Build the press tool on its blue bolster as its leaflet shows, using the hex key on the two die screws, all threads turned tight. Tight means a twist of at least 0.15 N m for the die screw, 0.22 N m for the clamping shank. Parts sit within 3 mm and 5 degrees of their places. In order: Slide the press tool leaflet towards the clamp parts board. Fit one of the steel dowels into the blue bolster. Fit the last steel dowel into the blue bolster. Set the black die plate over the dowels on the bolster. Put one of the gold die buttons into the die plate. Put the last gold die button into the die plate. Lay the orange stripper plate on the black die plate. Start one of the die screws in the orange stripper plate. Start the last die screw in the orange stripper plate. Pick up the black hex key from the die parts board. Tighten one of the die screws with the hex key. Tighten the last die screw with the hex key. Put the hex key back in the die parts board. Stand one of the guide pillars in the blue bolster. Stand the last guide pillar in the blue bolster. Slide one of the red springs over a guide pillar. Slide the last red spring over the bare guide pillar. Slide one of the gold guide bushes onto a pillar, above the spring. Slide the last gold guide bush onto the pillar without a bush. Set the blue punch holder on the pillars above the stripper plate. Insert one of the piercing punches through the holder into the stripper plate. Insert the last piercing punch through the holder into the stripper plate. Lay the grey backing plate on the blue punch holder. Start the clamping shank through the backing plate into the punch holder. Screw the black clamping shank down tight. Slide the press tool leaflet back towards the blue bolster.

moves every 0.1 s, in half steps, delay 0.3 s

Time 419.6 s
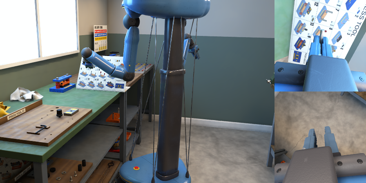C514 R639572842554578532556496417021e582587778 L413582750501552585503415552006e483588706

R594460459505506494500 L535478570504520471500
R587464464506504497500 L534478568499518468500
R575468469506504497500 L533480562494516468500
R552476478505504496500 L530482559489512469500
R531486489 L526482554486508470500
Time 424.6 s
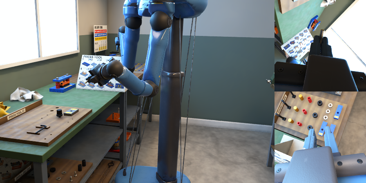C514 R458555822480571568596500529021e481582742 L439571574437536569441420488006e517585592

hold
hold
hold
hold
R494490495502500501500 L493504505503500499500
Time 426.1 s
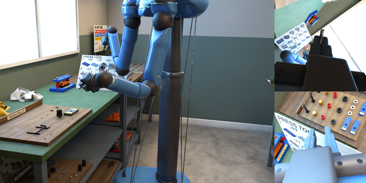C514 R429553803468566568592504539021e472584731 L426581586444529577433429478006e515585593

R425516420490488506507 L434540560519508490500
R433516413489488508500 L434540560518508491500
R439516409489488508500 L437538560518508491500
R446516404487488507500 L443534553516508490500
R453518401487486507500 L451528546513506493500
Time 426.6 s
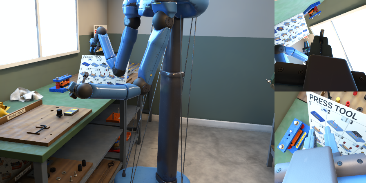C514 R406557784458569559587512547021e466584724 L408592604454519587425440473006e504582593

R462518396487486507500 L465520532509504496500
R470516394487486507500 L479512518506502497500
R477516393486486506500
R481516390484486505500
R486516389484486505500
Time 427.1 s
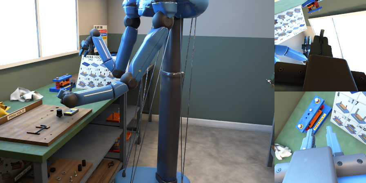C514 R391562757448572546580523555028e466585716 L393601617461509592419449471006e488575592

R492518390484486505500 L500500500
R494518391483486502500
R495516389484486501500
R500518389483486498500
R502518388483486498500
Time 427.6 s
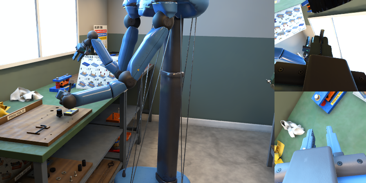C514 R386567726439574529572535561028e471586709 L392602618461509592418450470006e487574592

R505516387484486496500
R509516389485486494500
R510516390485486494500
R513516389488486493500
R517516391488486493500
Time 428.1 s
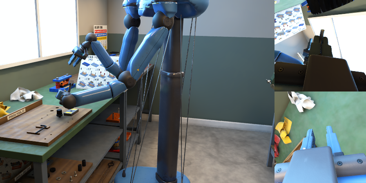C514 R386572695438578510564543563028e473587704 L392602618461509592418450470006e486574592

R521516391489486492500
R525516393491488491500
R526516394493488492500
R528516395496488491500
R530520396498490487500
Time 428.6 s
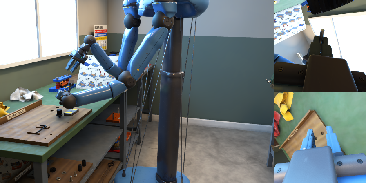C514 R390577665443582493559546566028e471586698 L392602618461509592418450470006e486574592

R525526396498490490500
R519532399497490494500
R509538414496492495500
R498542431496492498500
R493536458497494501500
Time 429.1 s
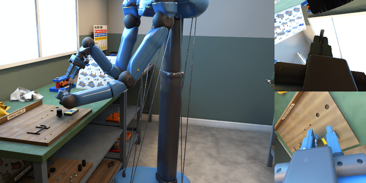C514 R398582636452586486557543570028e469583687 L392602618461509592418450470006e486574592

R490526481
hold
R497504501
hold
hold
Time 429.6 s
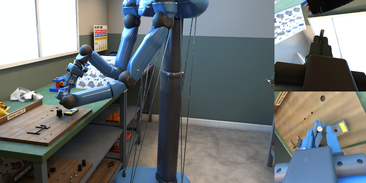C514 R398592619454587482553544572028e468582683 L392602618461508592418450470006e486574592

R500498500
hold
L499500502
R499496502
L499498502
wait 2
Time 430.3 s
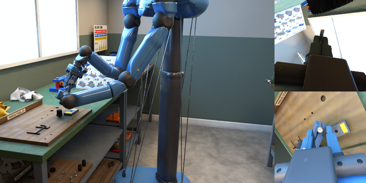C514 R397593619454587481553544572028e469582683 L392602618461508592418450470006e486574592

hold
R499504497
R497510496
R494516495
R490520493498498499500
R491518495
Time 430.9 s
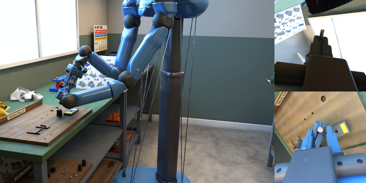C514 R397593619454587481553544572028e468582683 L392602619461509592419450470006e486574592

R494512499500500500500
R498506499
hold
hold
R500498500500500500472
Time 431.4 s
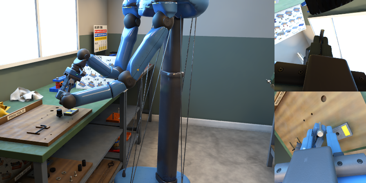C514 R395598618454587481553544572028e468582684 L392602619461509592418450470006e486574592

hold
hold
hold
hold
hold
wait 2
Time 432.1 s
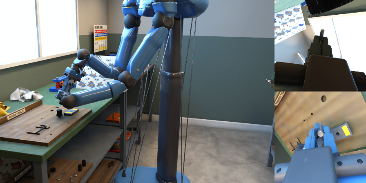C514 R395598618454587481553544572013e468582684 L392602618461508592419450470006e486574592

L500500500500500500515
hold
hold
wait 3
L503498495
L508498484
